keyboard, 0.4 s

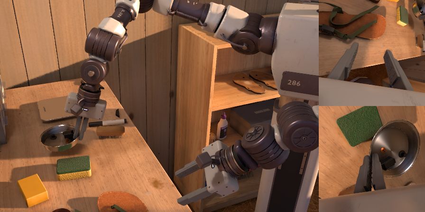R -244 593 862, -29 95 -15, -95 -30 -4, 5. L 52 554 610, -72 67 19, -4 -32 95, 60. Camera 1543, 0 48 88, 100 0 0

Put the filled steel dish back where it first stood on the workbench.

R> a57 f38 w21 e10 x5
